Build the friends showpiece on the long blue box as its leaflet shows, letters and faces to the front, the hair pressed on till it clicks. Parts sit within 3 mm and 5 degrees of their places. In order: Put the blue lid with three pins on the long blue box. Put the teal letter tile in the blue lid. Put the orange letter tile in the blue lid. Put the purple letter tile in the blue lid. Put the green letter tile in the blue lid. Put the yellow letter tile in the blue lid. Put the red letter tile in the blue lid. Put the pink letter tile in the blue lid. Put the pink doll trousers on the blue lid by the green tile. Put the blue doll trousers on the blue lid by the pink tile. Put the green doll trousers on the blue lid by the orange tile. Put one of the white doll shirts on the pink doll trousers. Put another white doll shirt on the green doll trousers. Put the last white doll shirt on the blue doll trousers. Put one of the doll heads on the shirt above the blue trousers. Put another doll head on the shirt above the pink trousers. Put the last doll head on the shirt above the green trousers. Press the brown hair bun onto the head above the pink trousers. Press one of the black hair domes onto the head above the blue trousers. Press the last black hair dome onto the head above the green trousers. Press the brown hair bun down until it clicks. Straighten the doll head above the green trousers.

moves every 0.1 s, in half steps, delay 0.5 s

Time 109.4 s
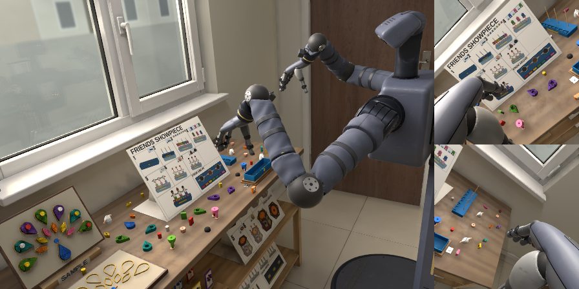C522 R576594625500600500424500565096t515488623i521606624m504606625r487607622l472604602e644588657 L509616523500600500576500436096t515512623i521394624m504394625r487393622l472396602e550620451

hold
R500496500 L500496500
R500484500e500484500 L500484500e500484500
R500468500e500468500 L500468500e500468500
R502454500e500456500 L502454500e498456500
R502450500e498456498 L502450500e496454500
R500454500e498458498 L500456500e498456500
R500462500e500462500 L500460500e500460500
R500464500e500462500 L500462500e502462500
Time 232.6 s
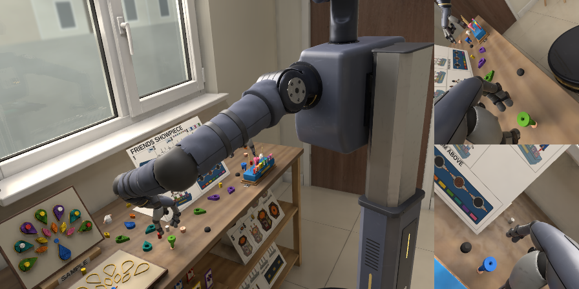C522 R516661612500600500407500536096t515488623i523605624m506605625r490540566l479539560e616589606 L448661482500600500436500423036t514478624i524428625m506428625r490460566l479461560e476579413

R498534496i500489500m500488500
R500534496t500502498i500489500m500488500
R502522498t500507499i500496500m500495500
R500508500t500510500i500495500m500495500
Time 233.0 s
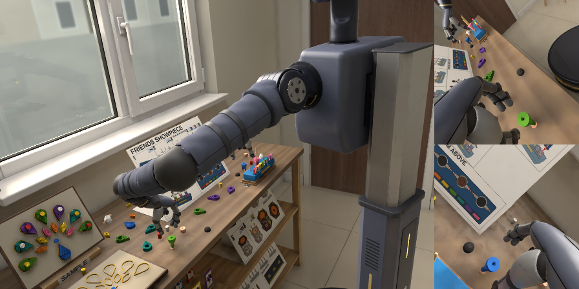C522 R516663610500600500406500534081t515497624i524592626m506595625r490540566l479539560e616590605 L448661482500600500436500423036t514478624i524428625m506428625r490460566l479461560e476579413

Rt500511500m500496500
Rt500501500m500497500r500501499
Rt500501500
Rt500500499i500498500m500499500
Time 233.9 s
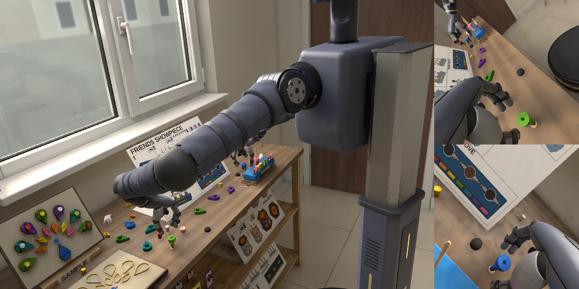C522 R515670610500600500406500533048t515513625i524576626m506576625r490540566l479539560e614594603 L448661482500600500436500423036t514478624i524428625m506428625r490460566l479461560e476579413

Rt500502499i500496499m500498499r500500499l500500499
Rt500506498i499491498m500496498r500500497l500501498
Rt501510497i499491498m500493498l501500497
R500492500t501509498i499494499m500496499r500500497l501501497
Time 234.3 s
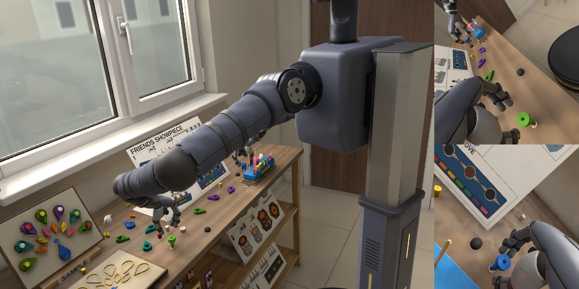C522 R516670610500600500406500533028t515522624i524565626m506566625r490540566l479539560e614594603 L448661482500600500436500423036t514478624i524428625m506428625r490460566l479461560e476579413

R500484500t501510498m500496499r500500497
R500478500t501508498m500497499r500500497l501500497
R500476500r500500497l500500498
R500482500t501507499r500500497l500500498
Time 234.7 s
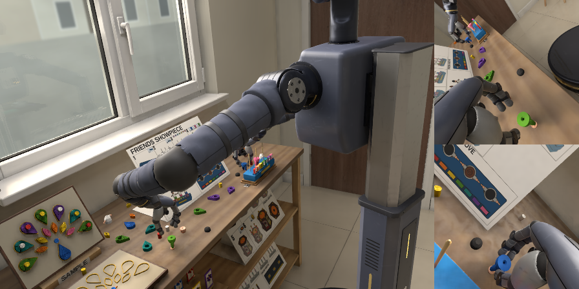C522 R516670610500600500406500533019t515527624i524561625m506562624r490540565l479539559e614594603 L448661482500600500436500423036t514478624i524428625m506428625r490460566l479461560e476579413

R500492500i500496499l500500498
Rt501506499m500497499r500501497l500501498
Rt501505499i500497499m500498499
R500498500t501503499m500499499r499502499
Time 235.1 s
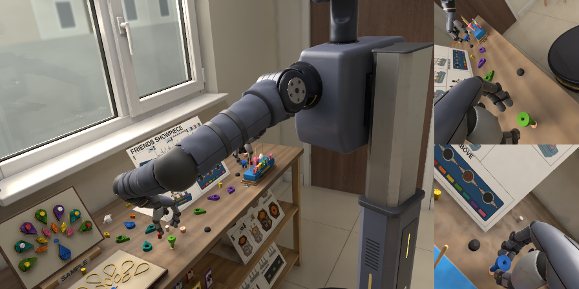C522 R516667610500600500406500533018t515528624i524560626m506561625r490540561l479539555e615593604 L448661482500600500436500423036t514478624i524428625m506428625r490460566l479461560e476579413

R500478508498510494500t501502499i499498499r499501501l500500501
R499452518495524488500r500500502e481470511
R501428526489542481500t501505499l500500502
R508414531485554479500t501509498i499496499m500497499l501500500
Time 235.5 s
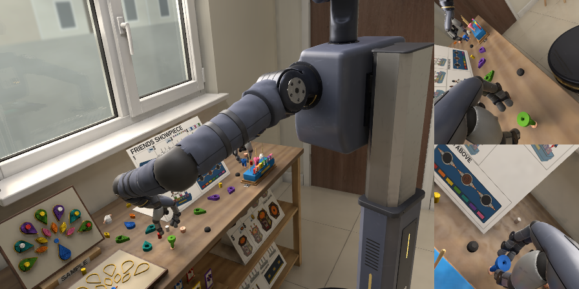C522 R516665610500600500406500533018t515527624i524560626m506561625r490541558l479540553e615592604 L448661482500600500436500423036t514478624i524428625m506428625r490460566l479461560e476579413

R519412525485562483500t501512498i499495499m500496499r500501499l500501499
R531420518489566487500t501512497i499494498m500495498r500501498l500501498
R542430504494568494500i499493498e509472511
R548440493502570500500t500509498m500495498r499501498l500501498e519476511
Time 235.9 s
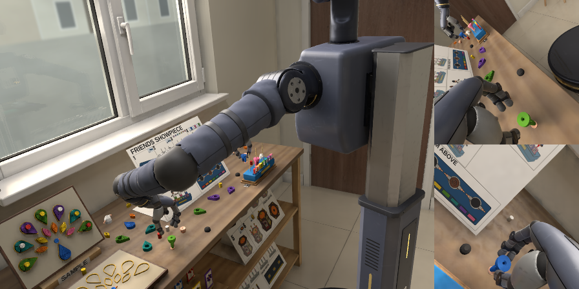C522 R516659612506600497411506544019t516526624i524560625m506561624r490542559l478540553e614589606 L448661483500600500436500423036t514478624i524428625m506428625r490460566l479461560e476579413

R555452485510568505500t500508498i499494498
R557464481518566505500t500507499i499495499m500496499
R555480481524560503500t501506499i499496499m500497499
R551500483526550501500
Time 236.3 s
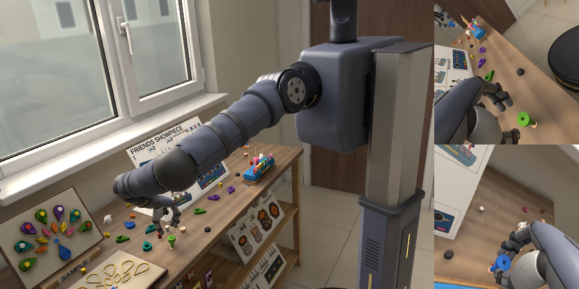C522 R521641616511598483441520578018t516528624i524560626m506561625r490542558l478541552e611581608 L448661482500600500436500423036t514478624i524428625m506428625r490460566l479461560e476579413

R535524488520532499500t501505499i499497499m500498499
R518540495510516499500t500503499i499498499r500500501l501499501
R506532498t500502499m500499499r500499502l501499502
Rm500499500r500499503l501498503e498500500
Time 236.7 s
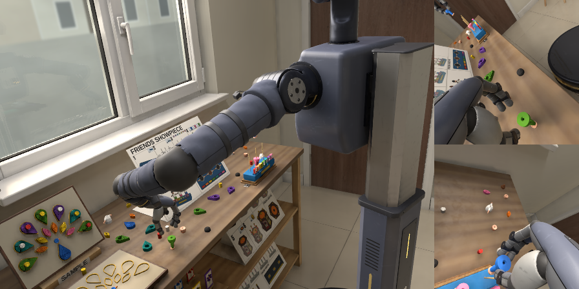C522 R532631613499599489485511598018t515527624i524560626m506561625r489543556l478542551e615579610 L448661482500600500436500423036t514478624i524428625m506428625r490460566l479461560e476579413

R500502500t500505499r500499503
Rt501509498i500497499m500498499r500500501
Rt501510498i500496499m500497499r500501499l500501499
R502508502m500496498r500501497l500501498
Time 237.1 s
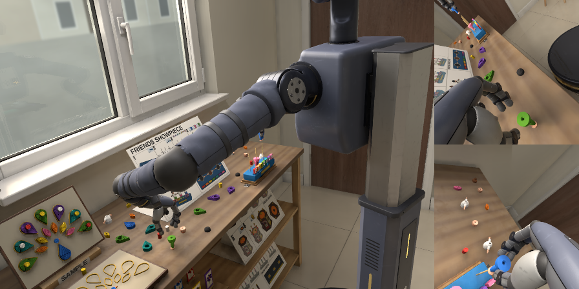C522 R538636612498600501505499600019t515526624i524560626m506561625r490543557l478542551e615583608 L448661482500600500436500423036t514478624i524428625m506428625r490460566l479461560e476579413

R502516502498500502500i499495499
R502526502t501507499l500501498
R502534502m500496499r500501499
R500542500t501506499i499496499
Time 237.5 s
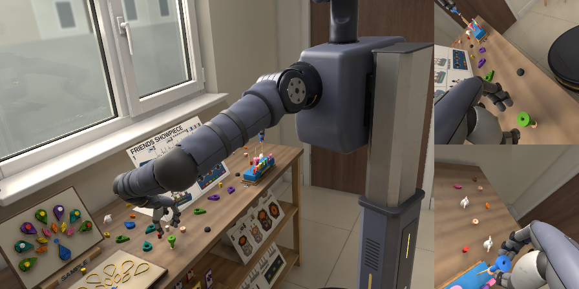C522 R538637612498600501505499600018t515527624i524560625m506561625r490542560l479540554e615583608 L448661482500600500436500423036t514478624i524428625m506428625r490460566l479461560e476579413

R500546500t500505499i499497499m500497499l501500500
R500556500t500503499i500498499m500498499r500499501l501499501
R500566500r500499502l501499502e495524488
R500560498r500499503l501499503e495518490
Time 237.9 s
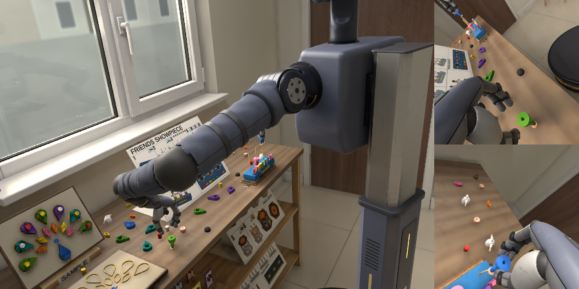C522 R538641612497600500505500600018t515527624i524560626m506561625r490543557l478542552e616584608 L448661482500600500436500423036t514478624i524428625m506428625r490460566l479461560e476579413

R500544500t501506499r500499502
R502524500t501507498i499497499m499497499l500500501
R500508500t501508498r500500499l500500499
Rr500501498
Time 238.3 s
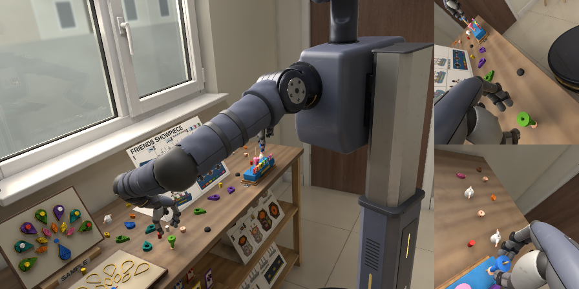C522 R538652612497600500505500600019t515526624i524560625m507561625r490543557l478541552e616589606 L448661482500600500436500423036t514478624i524428625m506428625r490460566l479461560e476579413

Rt500509498m500497499l500501498
Rt500507499 L500500500t501503500i500497500m500497500
Rt500503500i500499500m500499500l501500500 Lt501504500
Rt500499500i500501500m500501500r500499501l500499501 Li500497500
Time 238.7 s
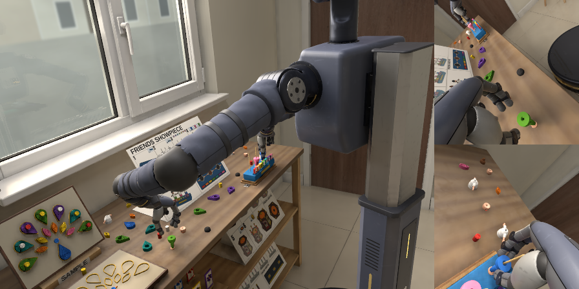C522 R538660612497600500505500600018t516527624i524559625m506561625r490542560l479541554e615592604 L448661482500600500436500423036t514478624i524428625m506428625r490460566l479461560e476579413

Rt500498500i500502500m500502500 Lt500502500
Rt500497500i500503500m500503500 Lm500499500
Rt500496500i500504500m500504500
Rt500494500i500510500m500509500r500500502l501500502
Rt500497500i500509500r500500503l500500503
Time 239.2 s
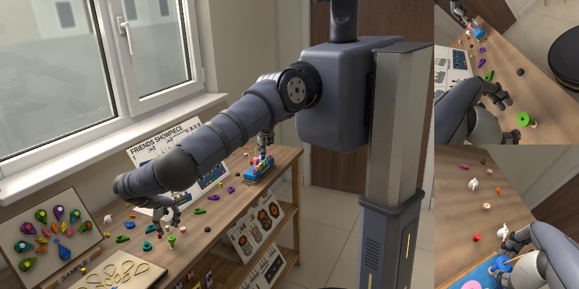C522 R538660612497600501505500600018t516527624i524560625m506561625r490543558l478541552e615593604 L448661482500600500436500423040t515480624i524426625m506426625r490460566l479461560e476579413

Rt500499500r500500504l500500503
Rl500500503
R500498500r500500502
R500484500m500501500r500500502
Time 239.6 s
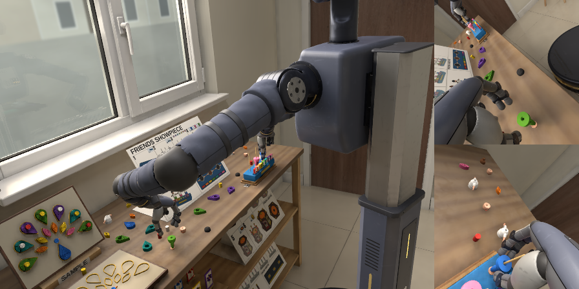C522 R538661612497600500505500600024t515524624i524563625m506564625r490542559l478540553e615593604 L448661482500600500436500423043t515482624i524424625m506424625r490460566l479461560e476579413

R502464500l500500501
R502442500r500500502 L504514494
R500426500r500499501 L511534491
R500430500r500499501l501499501e501464516 L510544493
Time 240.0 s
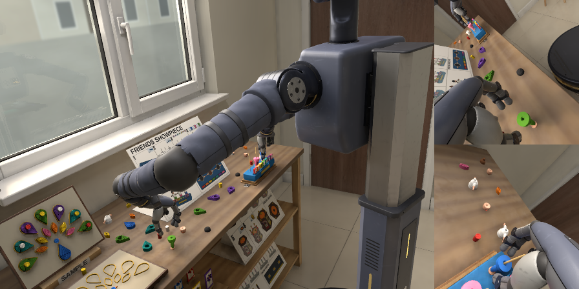C522 R538660612497600500505500600036t515521624i524572625m506571625r490541563l478540556e615593604 L448661482500600500436500423043t515482624i524424625m506424625r490460566l479461560e476579413

R500446500r500499501e499472512 L504540496
R500470500 L500526500
Rl500500501
hold
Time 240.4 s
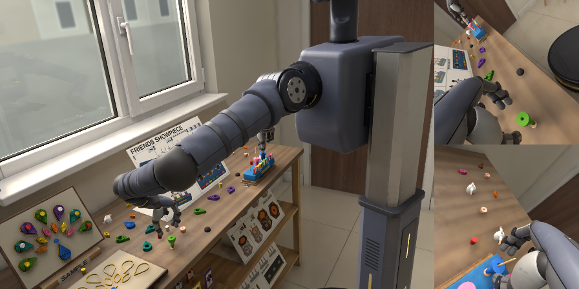C522 R538653612497600501505500600036t515521624i524572625m506572625r490541565l478540558e616590605 L448662482500600500436500423043t515482624i524424625m506424625r490460566l479461560e476579413

hold
Lt500497500i500502500m500502500
R500500500 Lt500489500i500510500m500510500
Lt500488500i500511500m500511500
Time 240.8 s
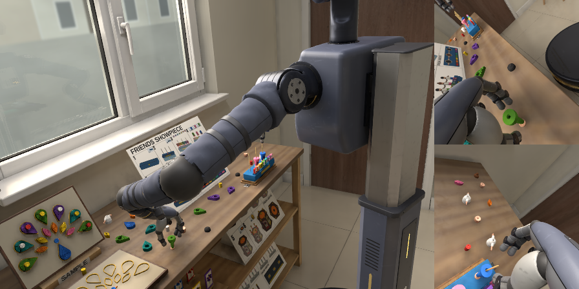C522 R538642612497600501505500600036t515521624i524572625m506572625r490540566l479539559e616585608 L449670481500600500436500423043t515482624i524424625m506424625r490460566l479461560e478585414

Lt500496500i500505500m500505500
Lt500496499i500502500m500501500l500500499
Lt500497500i500503500m500503500
Lt500496500i500502500m500502500
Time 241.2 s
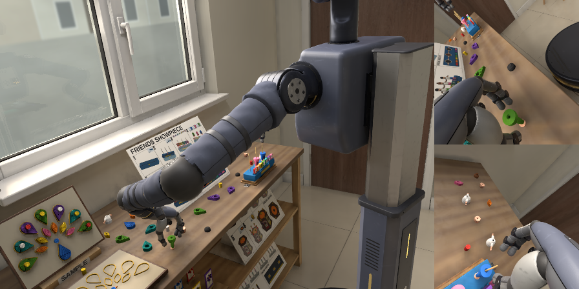C522 R538642612497600500505500600036t515521624i524572625m506572625r490540566l478539560e616585608 L449670481500600500436500423041t515481624i524425625m506425625r490460566l479461560e478586414

Lt500493498i499504499m500504499r500500497l500499498
Lt501489496i499505498m500504498l501500497
L502494500t501490497r500500497l501499497
L502484500t501490497i499507498m500505498r500500497l501499498
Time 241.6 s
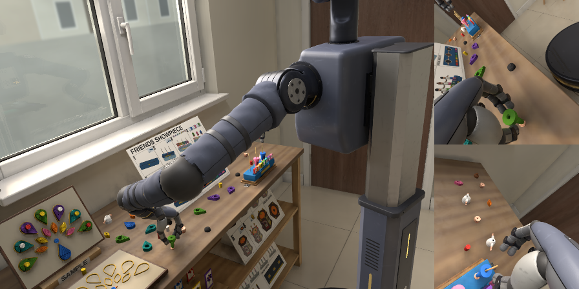C522 R538642612497600500505500600036t515521624i524572625m506572625r490540566l478539560e616585608 L449670481500600500436500423024t515472624i524433625m506433625r490460566l479461559e478586414

L500476500t501493499i499507499m500504499l500500498
L498474500t501495499i499505499m500503500r500500497l500500498
L500482500l500500498
Lt500493498r500499497l500499498
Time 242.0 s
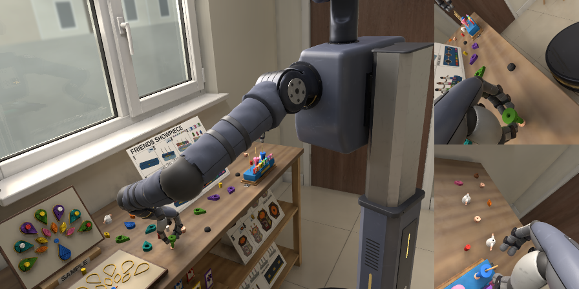C522 R538642612497600500505500600036t515521624i524572625m506572625r490540566l478539560e616585608 L449670481500600500436500423018t515469623i524435625m506436624r490460563l479461557e478585414

Ll500499498
hold
R500498500498500500500t500497500i500504500m500503500 Lr500499498l500499498
R501496514494490500500t500496500m500504500 L505488520492490500500
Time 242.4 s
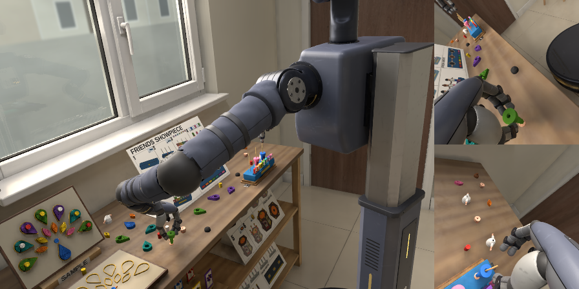C522 R538642612497600500505500600036t515521624i524572625m506572625r490540566l478539560e616585608 L449666481500600500436500423018t515470624i523436625m506437625r490460560l479460554e477582413

R500492532490476499500 L514474545482478501500
R499490550488462499500 L522456571474464501500i500504499r499499499
R499492560486450499500 L527446590468452498500
R497496560488442497500e541470510 L529440600468444498500
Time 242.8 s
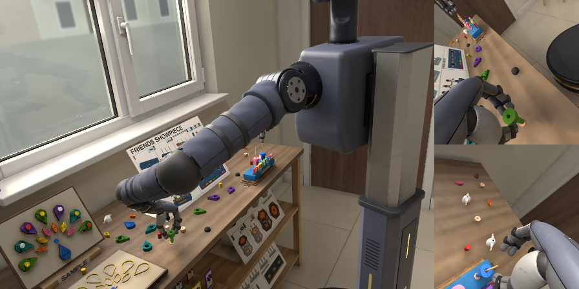C522 R538642612497600500505500600036t515521624i524572625m506572625r490540566l478539560e616585608 L450665481500600500436500423018t515469624i523435625m506437625r490459558l478459552e477581413

R497502554492438498500e534474508 L530440602470438498500
R497506548496434500500e532484504 L532440602476432499500
R500512542498434500500e526490501 L536440602480430499500t501491498i499505499m500503499
R502516536500434500500e516492501 L542444601484430499500t501490497m500504498
